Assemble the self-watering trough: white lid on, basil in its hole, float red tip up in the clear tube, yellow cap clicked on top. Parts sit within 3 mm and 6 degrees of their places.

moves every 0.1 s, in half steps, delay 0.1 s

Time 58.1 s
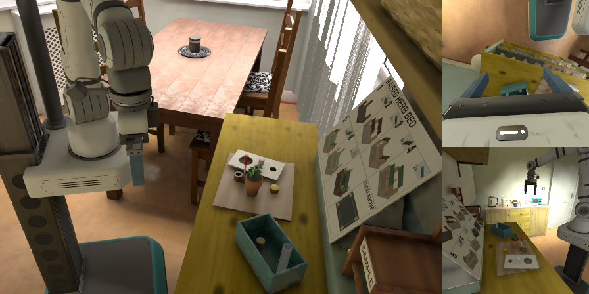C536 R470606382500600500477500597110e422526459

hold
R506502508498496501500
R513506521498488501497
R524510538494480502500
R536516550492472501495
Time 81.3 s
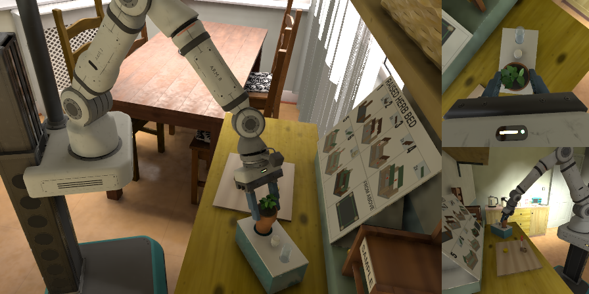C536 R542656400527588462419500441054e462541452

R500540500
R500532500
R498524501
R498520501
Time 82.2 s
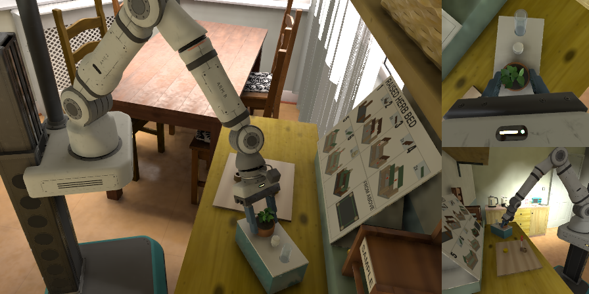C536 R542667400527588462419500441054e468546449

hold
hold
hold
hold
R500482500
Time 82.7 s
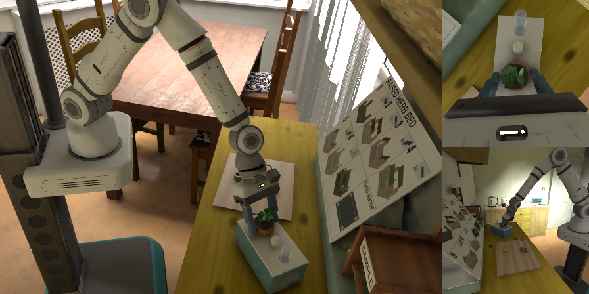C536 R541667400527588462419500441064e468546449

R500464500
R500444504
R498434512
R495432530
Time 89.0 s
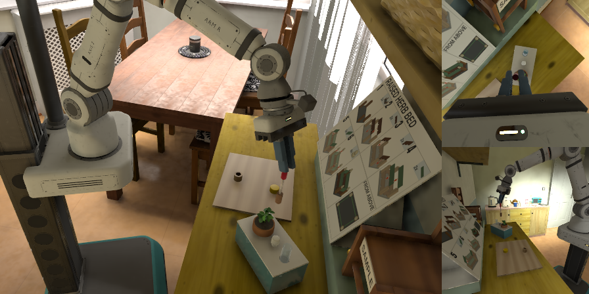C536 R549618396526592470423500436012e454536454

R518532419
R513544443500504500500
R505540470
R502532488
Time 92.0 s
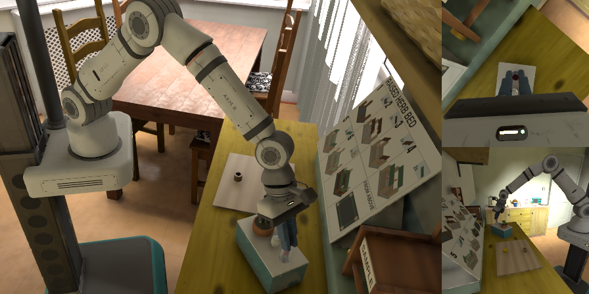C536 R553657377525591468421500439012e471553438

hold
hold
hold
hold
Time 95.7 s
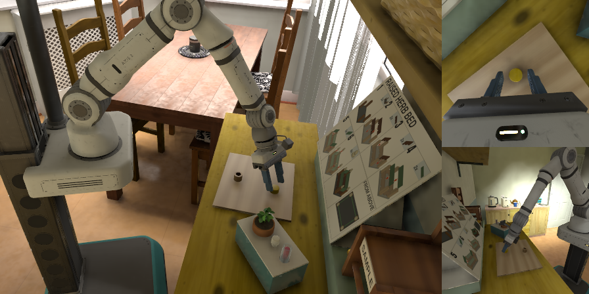C536 R557682456530591472432500427048e483554473

R501514497
R502508499
hold
hold
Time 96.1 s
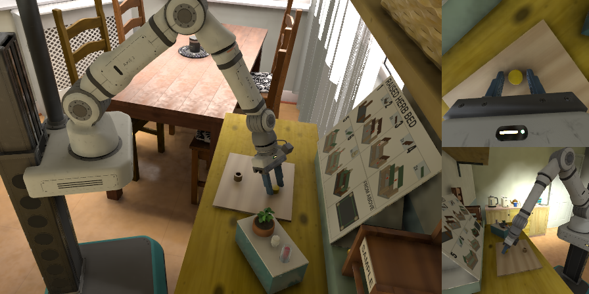C536 R558685455530591472432500427045e485556473

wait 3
R499500498500500500460
R499500498500500500460
R498500501500500500460
R498500501500500500463
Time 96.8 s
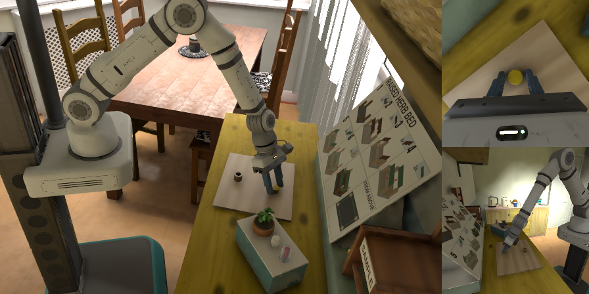C536 R558685455530591472432500427037e485556473

R500498500
hold
hold
hold
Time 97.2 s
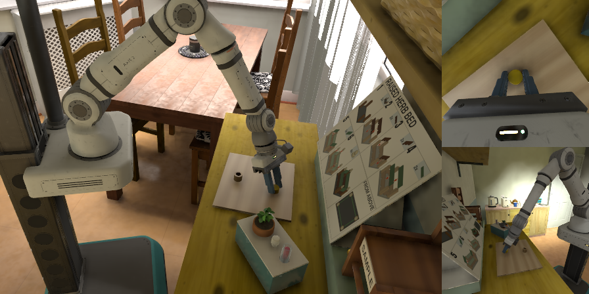C536 R558685455530591472432500427029e485556473

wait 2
R500486500
R500466500
R497444499500502500500
R498426494498506501500
R498410484495514498500
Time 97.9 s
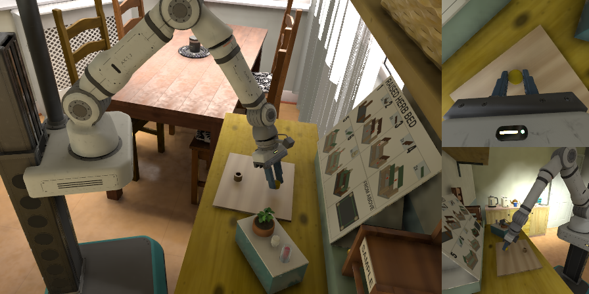C536 R558678455530591472431500427029e481552473

R499402470494520496500
R496406450492522497500
R495416431490522498500
R493434416491522495500
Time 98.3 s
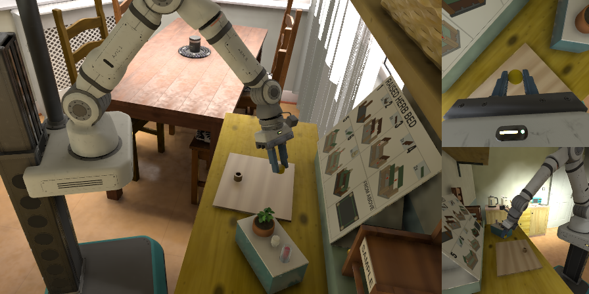C536 R557658449527589464422499437029e471544472

R492450404491522495500
R491464395490522496500
R492476393490524498500
R492482391492524497500
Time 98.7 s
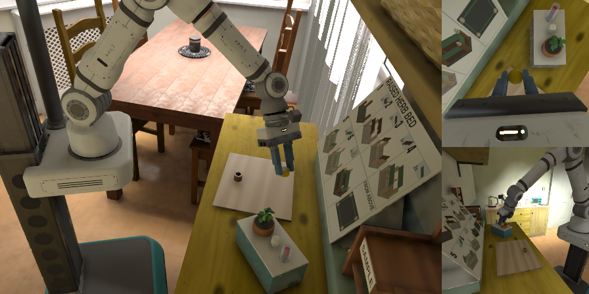C536 R556646428523586454413498451029e467541466

R491484389491522495500
R489488390490522496500
R492492393490522496500
R493502395490522496500
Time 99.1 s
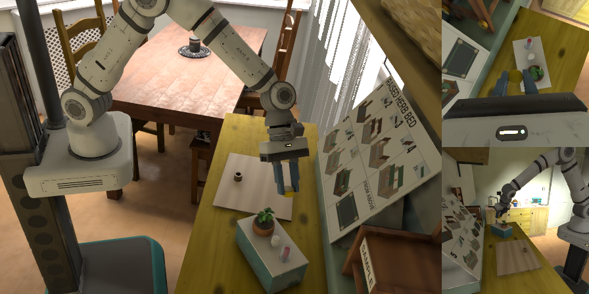C536 R554643404517582446406498467029e469544458

R491514400492522497500
R492528419492518497500
R495540441492514497500
R498540468495510498500
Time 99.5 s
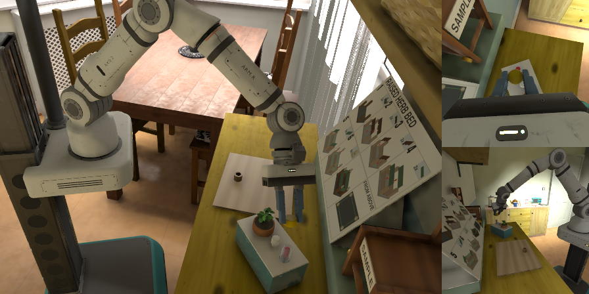C536 R552646383510579439402499482029e473550449

R499532487
R499518498
hold
hold
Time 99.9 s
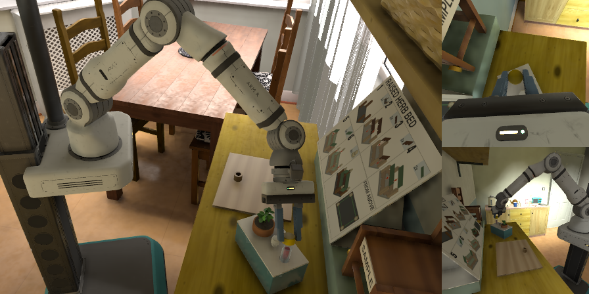C536 R552653378508577437401499487029e477554446

hold
R500504500
R500510500
R500514500
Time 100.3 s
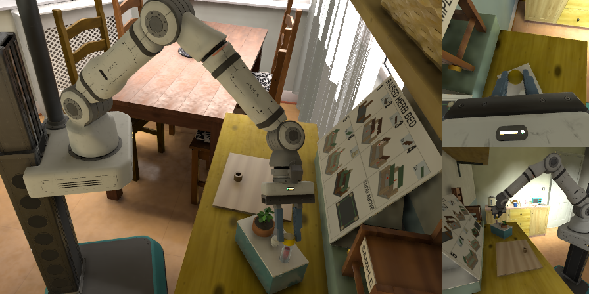C536 R552654379508577437401499487029e477554446

R500512500
R501506497
R500502494
R500500494
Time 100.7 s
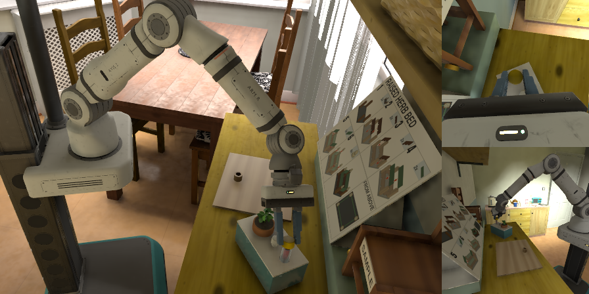C536 R552656378508577437401499487029e478555446

R500500494
R500500496506500500500
R500502496513500501500
R500504496519500503500
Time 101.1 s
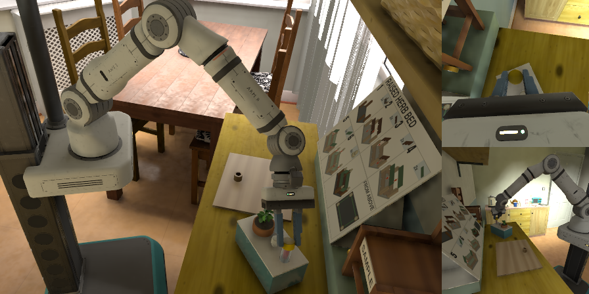C536 R552656377508579440401500487029e478556445

R500506496525500503500
R500508496528500504500
R500508496527500502500
R501506497516500502500
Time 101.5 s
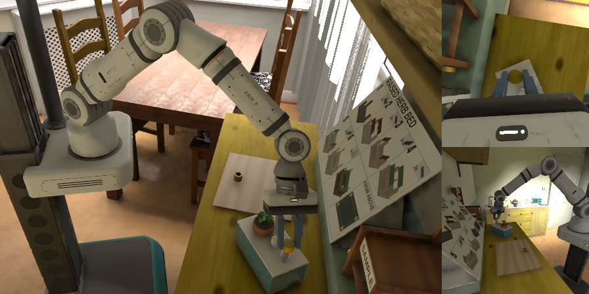C536 R552657377505590456401499487029e477557441

R501502497504500500500
hold
hold
R501506497
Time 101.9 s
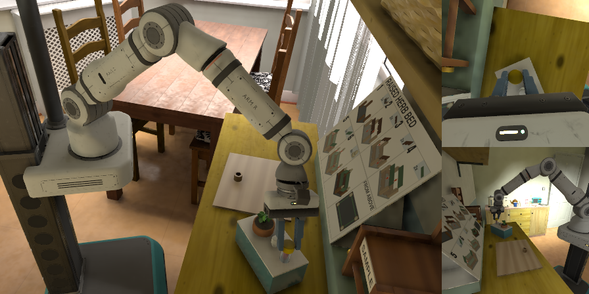C536 R552658377505592460401500487029e478558439

R501512497
R501516497
R501516497
R501520497
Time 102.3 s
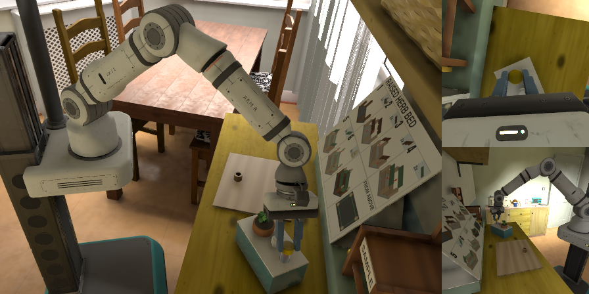C536 R552659377505591460401500487029e478559439

R501526497
R501528497
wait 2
R501520497
R501512497
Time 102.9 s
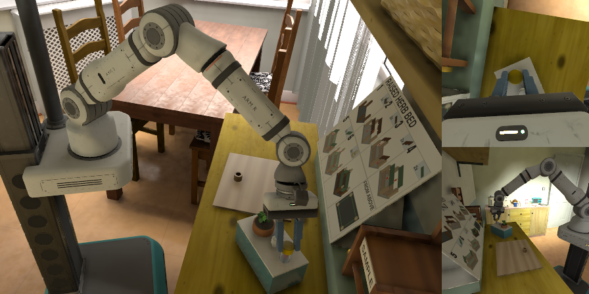C536 R552659377506591459401500487029e478559439

R501506497
R501500497
hold
R501498497
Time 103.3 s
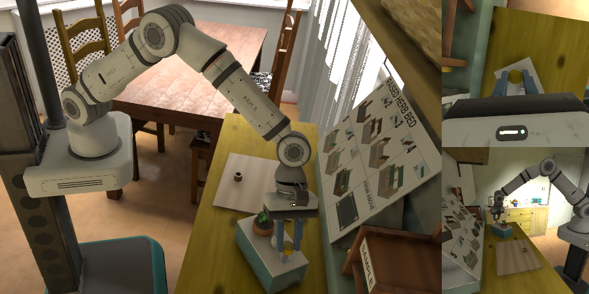C536 R552659377505591460401500487029e478558439

hold
hold
R501500497
R501502497500500500513
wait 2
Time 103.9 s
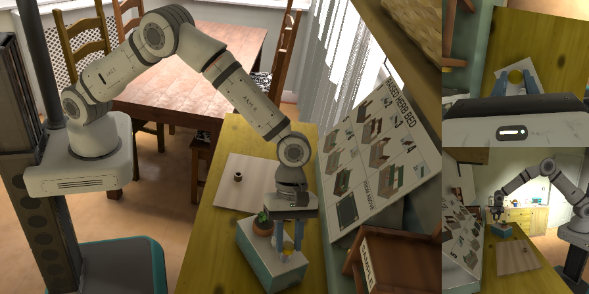C536 R552659377505592460401500487036e478558439

R500500500
hold
hold
R500488504
R498474510500500500504
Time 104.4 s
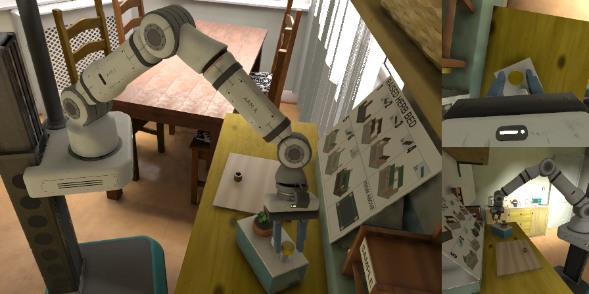C536 R552659376505592460401500487042e478559439

R498456516
R497446523500500500516
R494440537
R491440551500500500525
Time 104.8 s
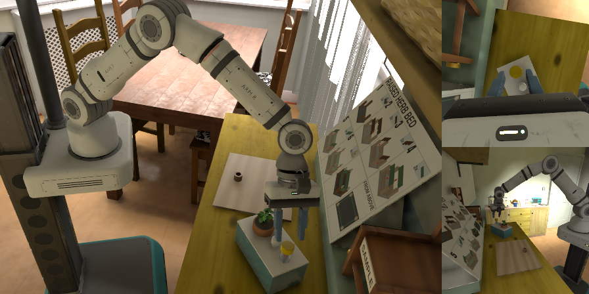C536 R552651380505591460401500487042e475554442

R493446555
R494458548500500500524
R495472535
R497482523
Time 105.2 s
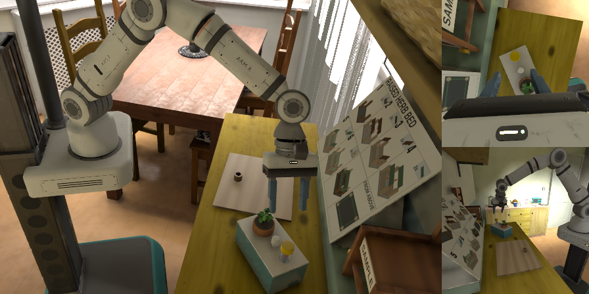C536 R550639391506591460401500487064e469547449

R498492512
hold
hold
hold
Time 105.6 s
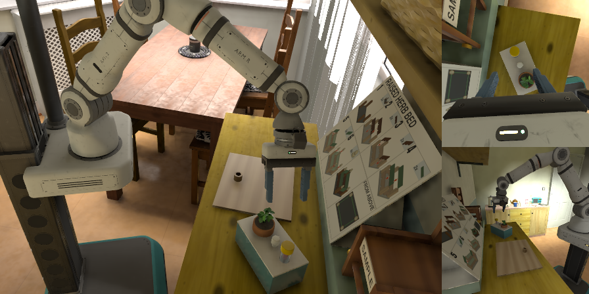C536 R550637394506591460401500487070e468545451

hold
hold
hold
hold
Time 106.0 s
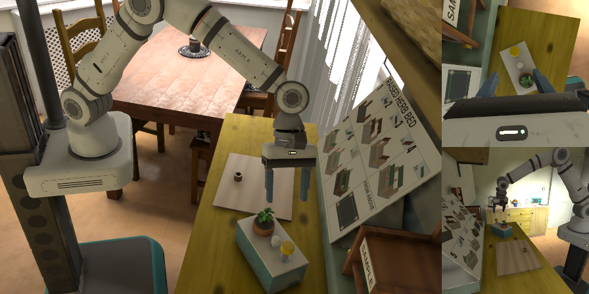C536 R550637394505591460401500487070e468545451

hold
hold
hold
hold
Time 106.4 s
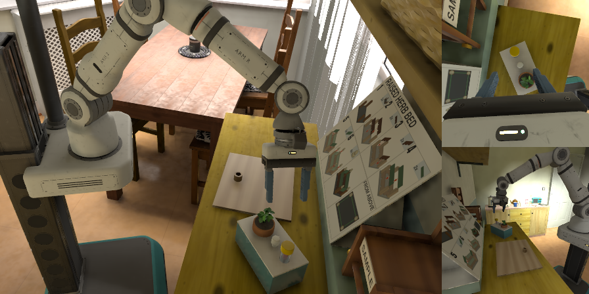C536 R550637394505591460401500487070e468545451

done
